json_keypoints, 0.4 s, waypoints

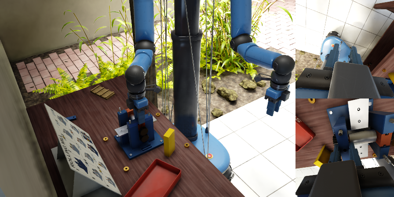R 477 -252 964, 0 0 -100, -86 -51 0, 24. L 458 317 964, 0 0 -100, 64 -77 0, 30. Base. Camera 1430 -143 1778, -80 -6 -60, -2 100 -7
{"right": {"points": [476.9, -251.5, 1083.7, 495.8, -240.9, 963.7, 458.4, -263.1, 963.7]}, "left": {"points": [457.1, 316.8, 1083.5, 473.6, 297.6, 963.6, 441.6, 335.9, 963.4]}, "base": [0.0, 0.0, 0.000]}

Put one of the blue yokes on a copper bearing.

{"right": {"points": [476.3, -251.0, 1082.4, 500.2, -237.8, 962.4, 453.0, -265.1, 962.4]}, "left": {"points": [456.6, 316.3, 1083.2, 473.1, 297.0, 963.3, 441.1, 335.3, 963.2]}, "base": [0.1, 0.3, 0.000]}
